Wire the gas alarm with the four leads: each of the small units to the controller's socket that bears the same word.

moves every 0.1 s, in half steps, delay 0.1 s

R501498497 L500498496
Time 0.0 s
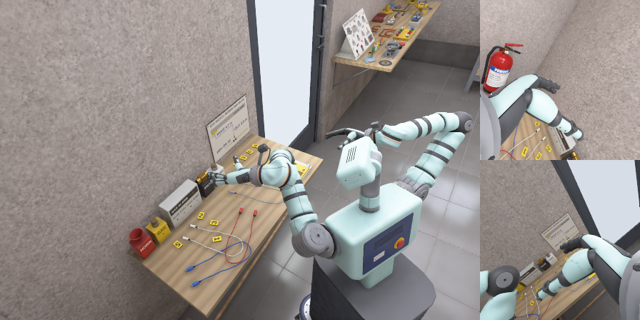C543 R574692476406523474478516596081t513490603i518589604m503590605e691688481 L472662422446519582581486557081t513510603i518411604m503411605e522694458

R500492496 L500494496
R502482495e503480486 L502484495e488494496
R501472493e507462475 L503472492e482486492
R501462491503500501500e508450473 L503462490503500501500e483480490
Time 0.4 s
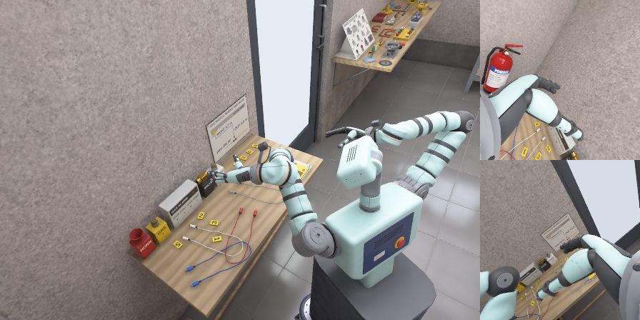C543 R574689476406522474478516596081t513490603i518589604m503590605e691687480 L473659422446519582581486557081t513510603i518411604m503411605e522693457

R501454493e507446474 L501456491e483476490
R500446496e506442472 L500446496e484470487
R500450500e504444473 L499448498e487472488
R500456500e504448477 L499458498e489474489
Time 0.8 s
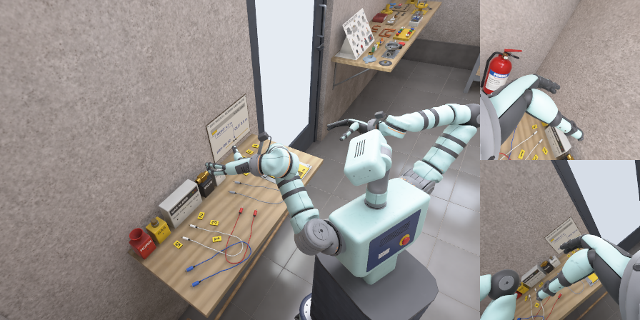C543 R574679475406522474477515596081t513490603i518589604m503590605e693675473 L473649421445518582581486557081t513510603i518411604m503411605e518686454

R500458500e503450480 L500460500e490476491
R499462498e501450480 L499462498e493476492
R501460497e501450482 L499462496e493474492
R501458497e501448482 L499458498e493472492
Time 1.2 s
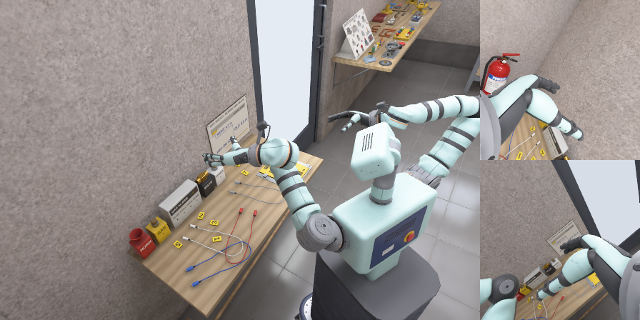C543 R574670475406522474477515596081t513490603i518589604m503590605e693663468 L473640421446518582581486557081t513510603i518411604m503411605e516680452

R501458497e501446480 L499458498e493472492
R499460498e499448481 L499460498e493472492
R499460498e498450484 L499460498e493472492
R500458500e499450486 L500458500e493470492
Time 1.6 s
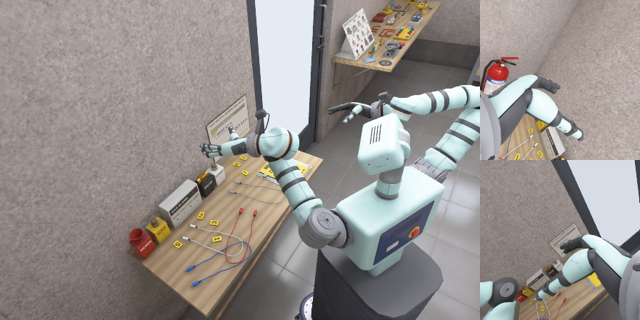C543 R574661475406522474478515596081t513490603i518589604m503590605e694652464 L473631421446518582581486557081t513510603i518411604m503411605e515673450

R500456500e499448486 L500458500e493470492
R500458500e499448486 L499460498e495470493
R499458498e499450486 L499460498e498468494
R499460498499500498500e497452486 L500462500e498468494
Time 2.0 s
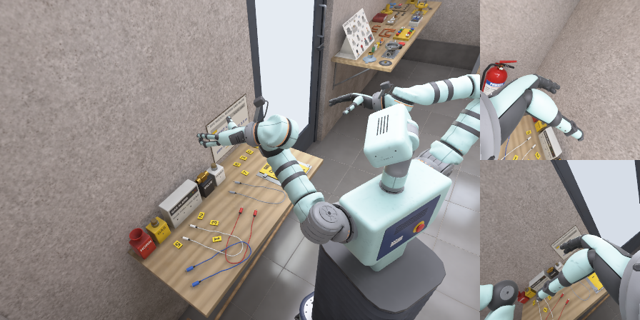C543 R574652476406522474477515596081t513490603i518589604m503590605e693640461 L472622422446519582581486557081t513510603i518411604m503411605e513667448

R500468500e498454490 L500468500497500499500e499474498
R501478497e499460492 L499478498e500480500
R501490497e498478494
hold
